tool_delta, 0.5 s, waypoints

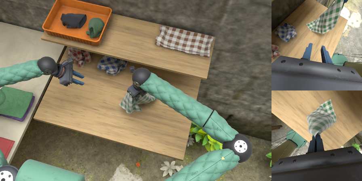R 15 1417 722, -9 99 11, 77 0 63, 3. L -275 1419 804, 68 74 5, 7 0 -100, 30. Base. Camera 1705, 0 89 46, 100 -1 0

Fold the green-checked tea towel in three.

R525489395499491511497 L500500500500500500501 B500500500
